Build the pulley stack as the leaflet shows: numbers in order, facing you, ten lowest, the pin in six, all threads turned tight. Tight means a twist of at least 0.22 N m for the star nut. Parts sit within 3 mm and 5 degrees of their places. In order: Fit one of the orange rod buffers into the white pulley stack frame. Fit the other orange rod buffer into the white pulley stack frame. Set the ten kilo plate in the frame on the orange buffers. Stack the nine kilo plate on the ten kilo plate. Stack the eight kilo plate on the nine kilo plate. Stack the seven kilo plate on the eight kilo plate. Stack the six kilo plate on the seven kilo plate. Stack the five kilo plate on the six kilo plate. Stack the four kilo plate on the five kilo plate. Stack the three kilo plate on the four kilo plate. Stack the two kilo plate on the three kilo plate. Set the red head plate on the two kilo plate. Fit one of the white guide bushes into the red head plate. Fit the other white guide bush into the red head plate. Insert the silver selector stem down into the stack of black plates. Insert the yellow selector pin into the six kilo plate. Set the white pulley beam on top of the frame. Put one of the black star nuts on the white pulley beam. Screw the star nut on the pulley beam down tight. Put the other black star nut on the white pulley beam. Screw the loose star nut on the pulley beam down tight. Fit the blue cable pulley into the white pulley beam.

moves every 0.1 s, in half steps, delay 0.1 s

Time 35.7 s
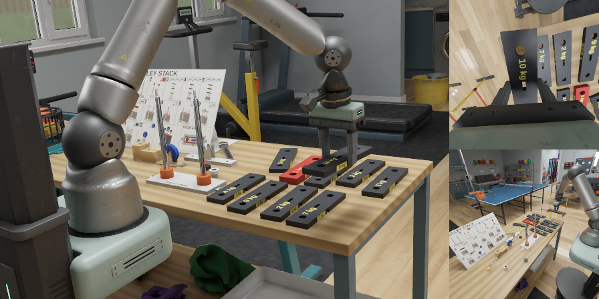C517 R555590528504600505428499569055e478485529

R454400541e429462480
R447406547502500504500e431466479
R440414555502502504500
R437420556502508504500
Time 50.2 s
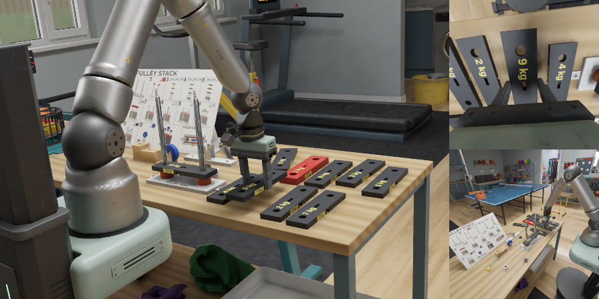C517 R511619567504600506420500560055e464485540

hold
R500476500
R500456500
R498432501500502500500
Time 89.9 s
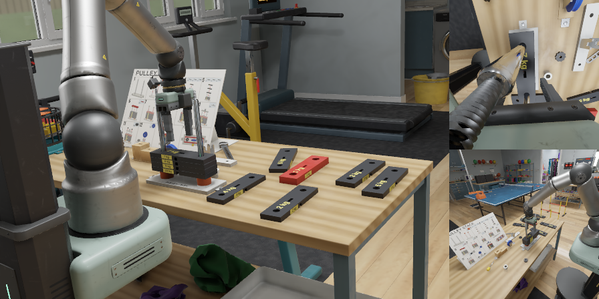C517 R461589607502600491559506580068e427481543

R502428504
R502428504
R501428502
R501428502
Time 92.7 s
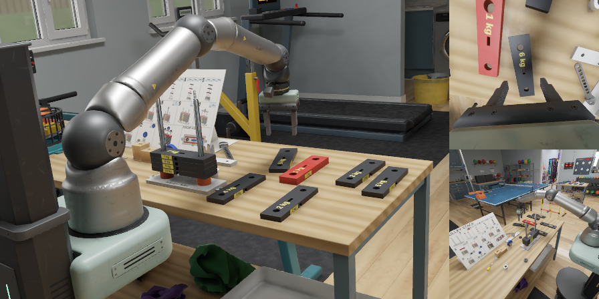C517 R534609637502600506404500528068e481524565

R503528501500498500500
hold
hold
R500500500
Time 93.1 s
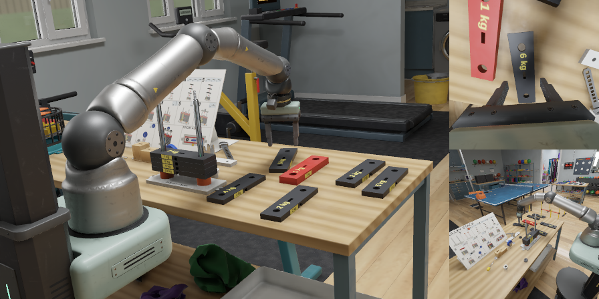C517 R535614638502600507404500527068e481526566

hold
hold
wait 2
R500518500
R500536500
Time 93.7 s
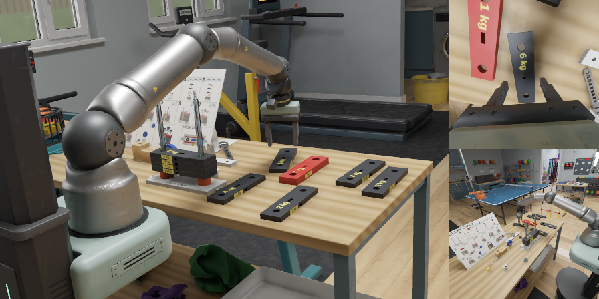C517 R535614638502600507404500527068e481526566

R500546500
R500546500
R500538500
R500528500
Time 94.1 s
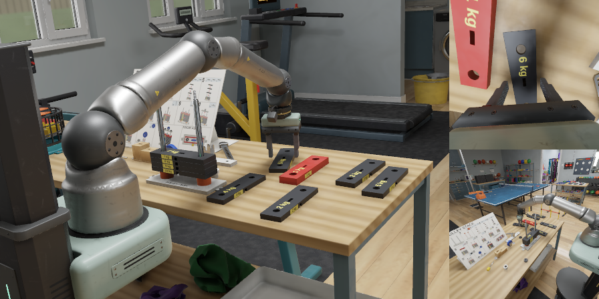C517 R535624638502600506404500527068e482531567

R500512500
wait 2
R500500500500500500460
R500500500500500500460
R500500500500500500460
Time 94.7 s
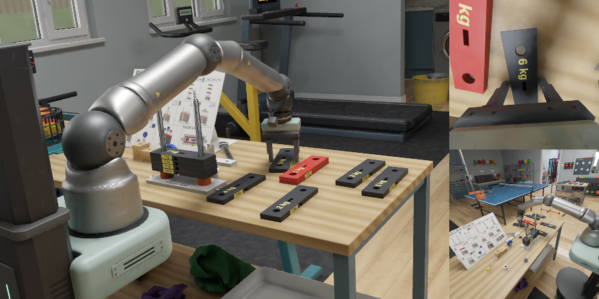C517 R535627638502600507404500527068e483533568

hold
hold
R502500499500500500490
R502498499500500500490
R502484499500500500490
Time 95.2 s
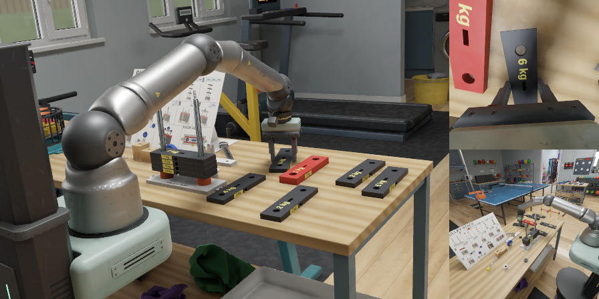C517 R535627638502600507404500527055e483533568

R500468500
R501454502
R501456502
R500466500
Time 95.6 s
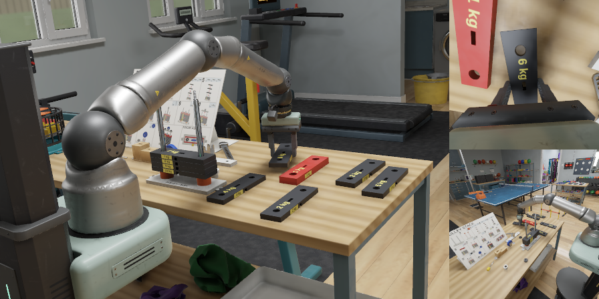C517 R535620638502600507404500527055e482530567

R500480500
hold
hold
R497476499
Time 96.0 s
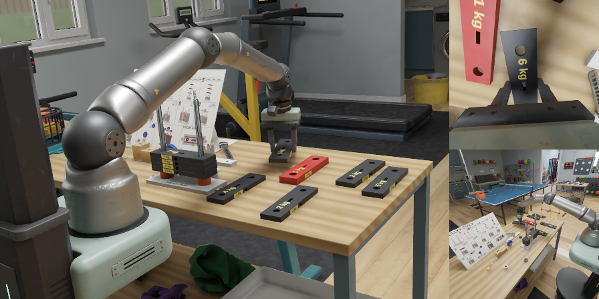C517 R535619638502600506404500527055e482529566

R496456497500502500500
R488430495500510500500
R480416492500518500500
R467404488499530498500
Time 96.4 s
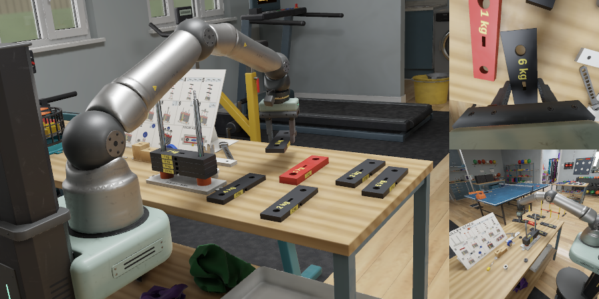C517 R533609637502600506405500532055e480524565

R457402481499540498500
R449406479499548498500
R445410476497552499500
R438414475498552501500
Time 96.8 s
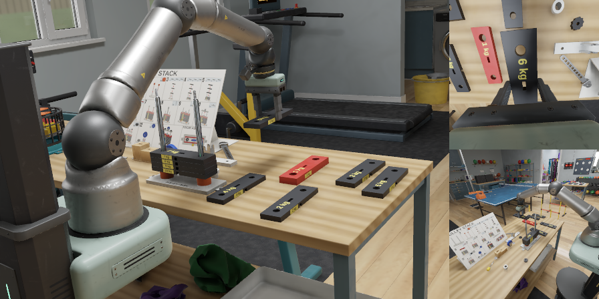C517 R524589633505600504420502560055e470508561

R434416471498552501500
R428420469497552499500
R424424469497552499500
R421428468498552501500e435452468
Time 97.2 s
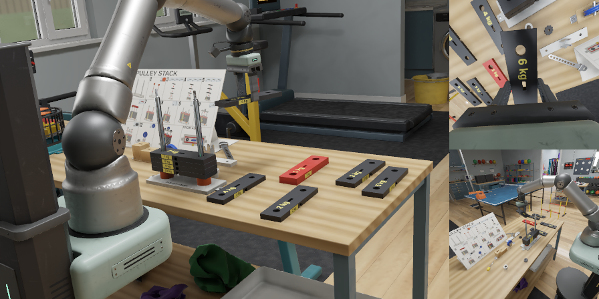C517 R509573627506600500450503587055e457494555

R421432468498554501500
R421440468498554501500
R420444466498552501500
R423450467496552502500
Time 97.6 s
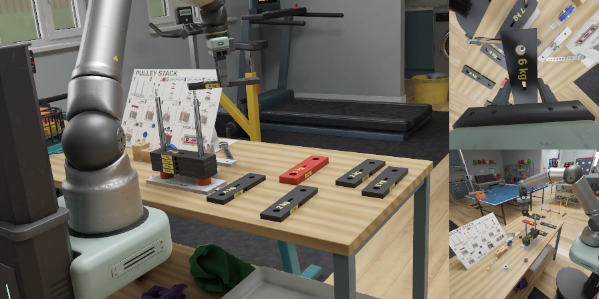C517 R490558619505600496494504600055e441482545

R424456469496552500500
R429464471497552499500
R432470471497552499500
R436480474497552499500
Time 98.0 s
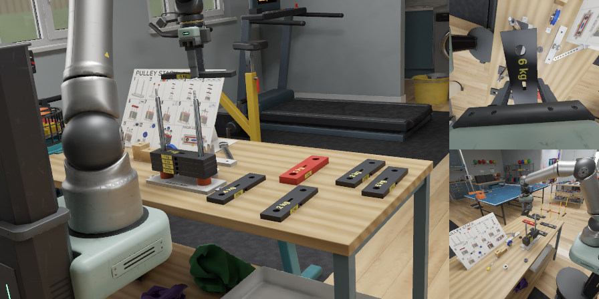C517 R476552613503600493529506596055e435478538

R436490476497548499500
R445506476497534499500
R457522481497520499500
R475524490499510498500
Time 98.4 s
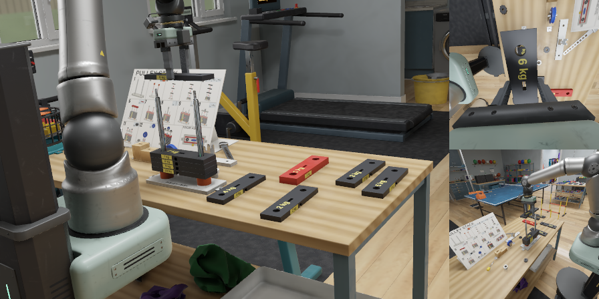C517 R463552608501600490557507582055e429475532

R489516496
R499504498
hold
hold
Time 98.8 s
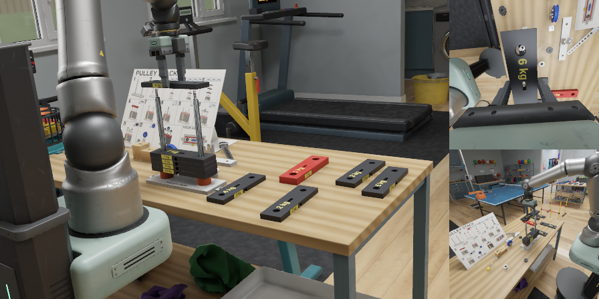C517 R461556607502600490559507580055e428474531

R500494500
R500498500
R500502500
R500504500
R500504500
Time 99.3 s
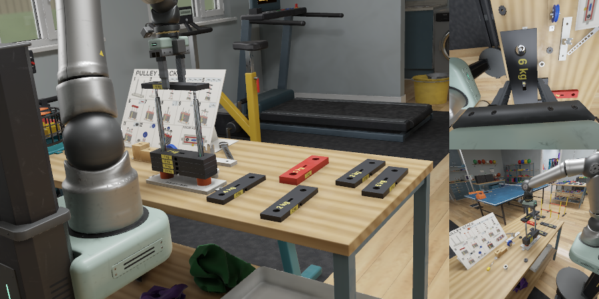C517 R461558607502600490559507580055e428475531

R499504498
R499504498
R500504500
R500504500
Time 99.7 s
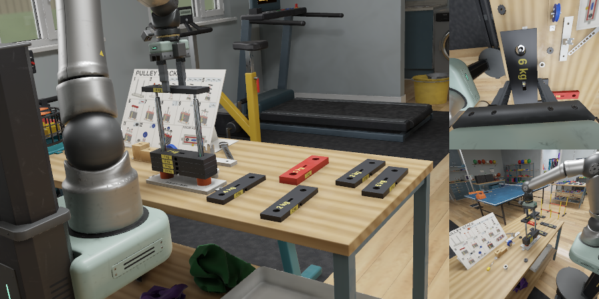C517 R461560607502600490559507580055e428475532

R500504500
R499504498
R500504500
R500502500
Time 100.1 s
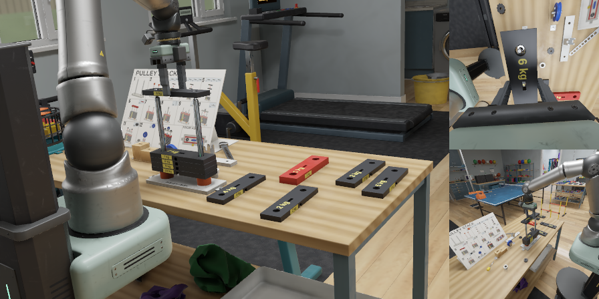C517 R461562607502600490559507580055e428475533

R500502500
R499504498
R499504498
R500504500
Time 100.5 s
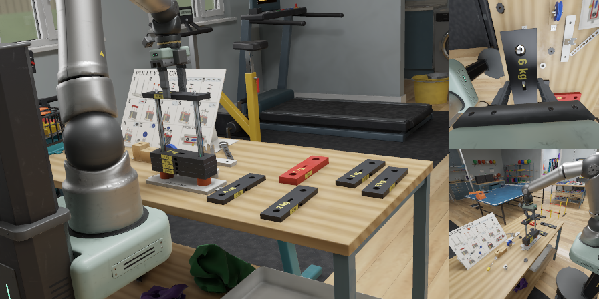C517 R461564607502600490559507580055e428475533

hold
hold
hold
R499508498
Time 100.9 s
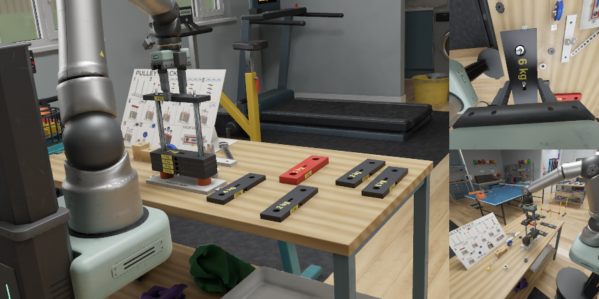C517 R461565607502600490559507580055e428476534

R498526496500498500500
R498544496
R499552498
R499558498
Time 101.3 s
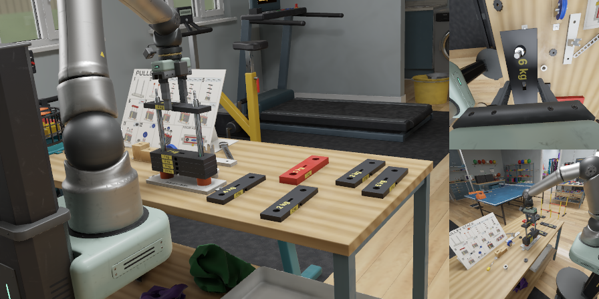C517 R461573606502600491559506581055e427477536

R499560498
R499560498
R499560498e490522534
R499564498e491524536
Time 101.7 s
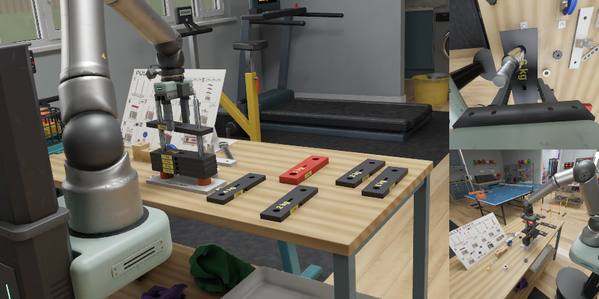C517 R461590607502600490559507581055e426482544

R499556498
R499540498
R499528498
R499518498
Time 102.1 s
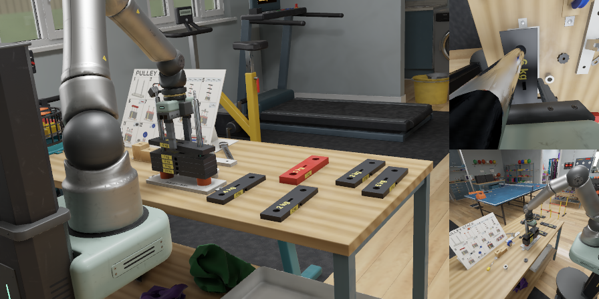C517 R461601606502600491559506581055e426486550

R499510498
R499502498
hold
hold
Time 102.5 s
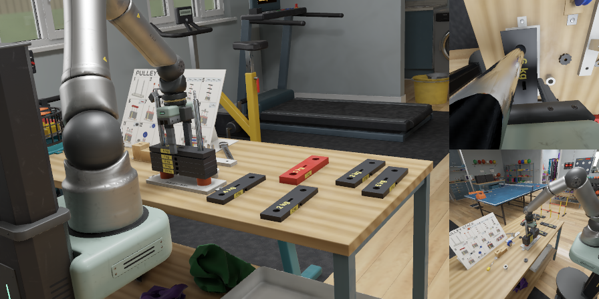C517 R461603606502600491559506581055e426487551

R499502498498500501513
hold
hold
hold
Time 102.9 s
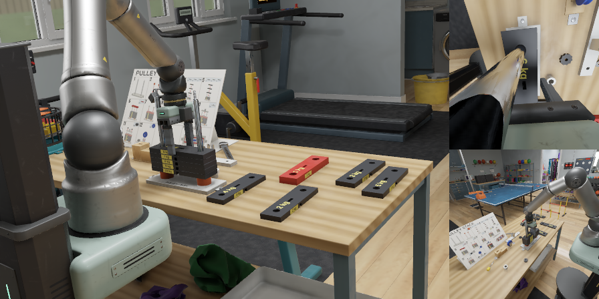C517 R461603606502599490559507581068e426487551

hold
hold
R500480500
R500460500
R501440502
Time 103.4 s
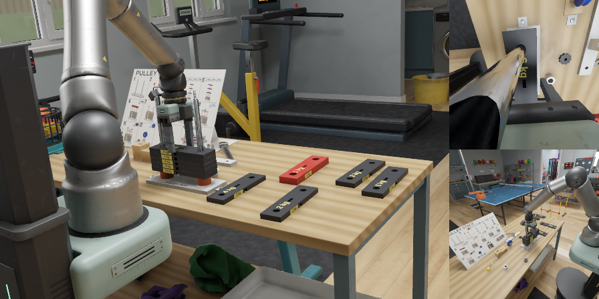C517 R461600606502599490559507580068e426486550

R502430504
R502424504
R503424501
R501424502
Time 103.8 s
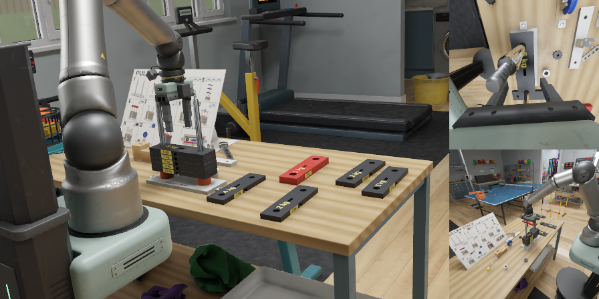C517 R461583607502599490559507581068e426480541

R501424502
R502422504
R502424504
R502424504
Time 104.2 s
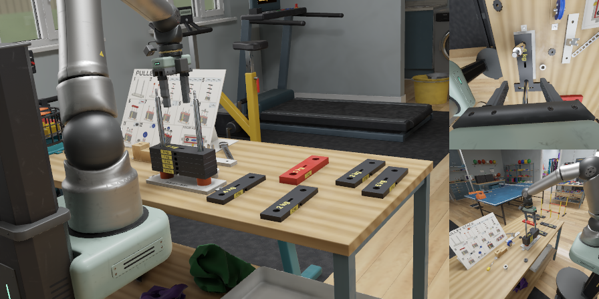C517 R462566607502599490559507581068e427476535

R507426501
R533432495500498500500
R563444487500496500500
R592464478500486500500
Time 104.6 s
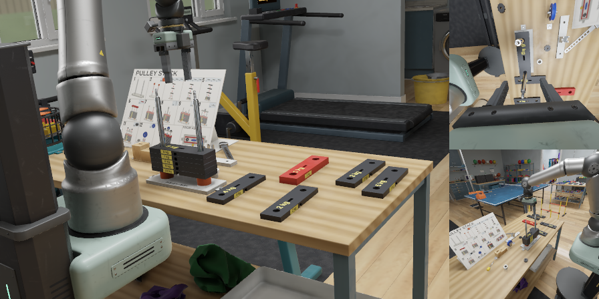C517 R467552607502599490558507581068e429475532

R610484474500474500500
R620498471502464499500
R622504470502458499500
R619510469502458499500
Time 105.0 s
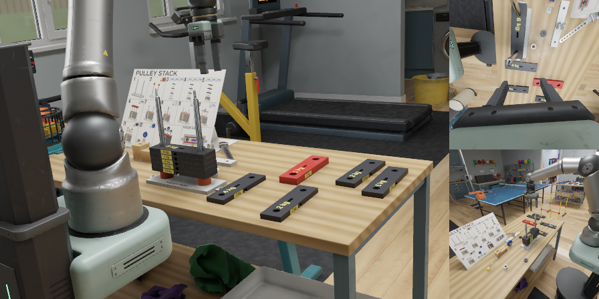C517 R494549600505600492535506593068e439475533

R617516470502458499500
R617520470502460499500
R615522471502462499500
R615528471502462499500e555526524
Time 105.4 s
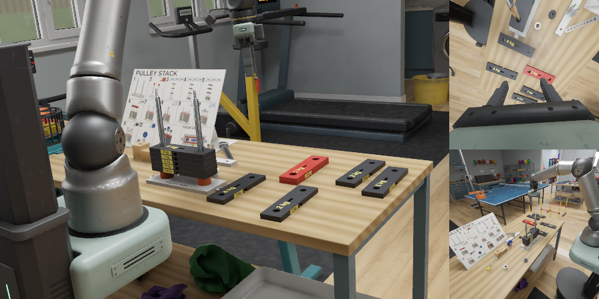C517 R520553594506600495506505600068e451478536

R614532472502462499500
R614536472502462499500
R614538472502462499500
R609544472502464499500
